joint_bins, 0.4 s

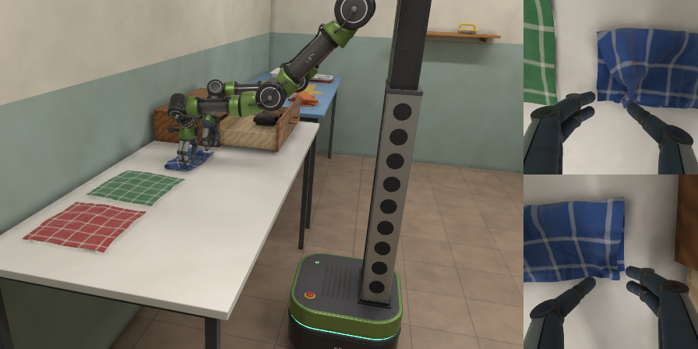R joints -15 33 54 39 -75 104, 646 3 48, 0 0 -100, -9 -100 0, 42, tips 0 -30 146, 12 29 147, -12 29 147. L joints 4 35 50 39 -92 80, 663 195 47, 1 0 -100, -9 -100 0, 44, tips 0 31 145, 12 -30 146, -12 -30 147. Torso joints 679. Base. Camera 23 1727 642, 20 -91 -37, -97 -23 3

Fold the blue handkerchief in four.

128 128 134 127 124 132 85 128 128 128 128 128 128 128 128 128 128 128 134 128 123 132 89 128 128 128 128 128 128 128 128 128 128 128 128 128
